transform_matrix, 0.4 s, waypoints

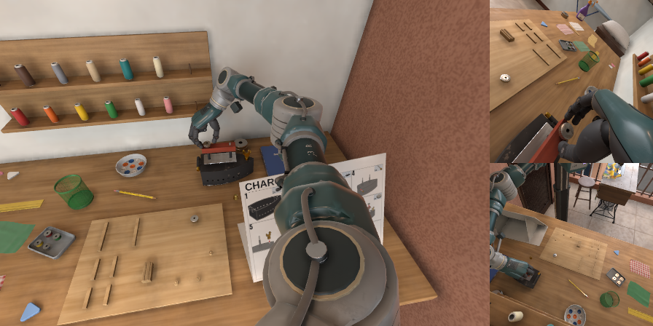R 531 -555 178, 0 0 -100, 64 77 0, 34, tips 15 23 124, 24 71 126, 6 71 125, -10 40 66, -22 39 60. Base. Head -60 45. Camera 97 -77 705, 36 -61 -71, -86 -51 0
matrix: -0.770 0.638 -0.004 0.531 0.638 0.770 -0.003 -0.555 0.001 -0.005 -1.000 0.178; gripper: 0.034; thumb: 0.015 0.023 0.124; index: 0.024 0.071 0.126; middle: 0.006 0.071 0.125; ring: -0.010 0.040 0.066; little: -0.022 0.039 0.060
base: 0.000 0.000 0.000
head: -1.039 0.779

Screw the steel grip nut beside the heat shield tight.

matrix: -0.770 0.638 -0.008 0.529 0.639 0.770 -0.007 -0.556 0.002 -0.010 -1.000 0.178; gripper: 0.029; thumb: 0.015 0.026 0.124; index: 0.024 0.066 0.125; middle: 0.006 0.067 0.125; ring: -0.010 0.040 0.065; little: -0.021 0.039 0.060
